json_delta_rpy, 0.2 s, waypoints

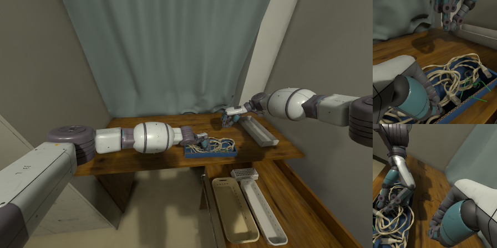R 859 -264 251, 5 26 -97, 23 94 26, 0, tips 21 48 153, 25 65 155, 8 54 85. L 747 -146 137, -12 -46 -88, -97 25 0, 0, tips 21 -47 154, 25 -69 156, 8 -54 93. Base. Head 0 36. Camera 173 0 751, 81 0 -58, 0 -100 0

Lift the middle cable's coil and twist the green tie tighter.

{"right": {"position": {"x": -0.2, "y": 0.2, "z": 0.0}, "thumb": {"thumb_x": 0.1, "thumb_y": 2.2, "thumb_z": -0.7}, "index": {"index_x": 0.7, "index_y": -2.6, "index_z": -0.8}, "middle": {"middle_x": 0.0, "middle_y": 0.0, "middle_z": 0.6}}, "left": {"position": {"x": 0.1, "y": 0.0, "z": -0.2}, "rotation": {"roll": -0.1, "pitch": 0.0, "yaw": 0.1}, "thumb": {"thumb_x": 1.0, "thumb_y": -10.0, "thumb_z": -3.0}, "index": {"index_x": 2.0, "index_y": 12.0, "index_z": -3.0}, "middle": {"middle_x": 0.0, "middle_y": 0.0, "middle_z": -2.0}}, "base": {"forward": 0.0, "left": 0.1, "turn_left": 0.0}}
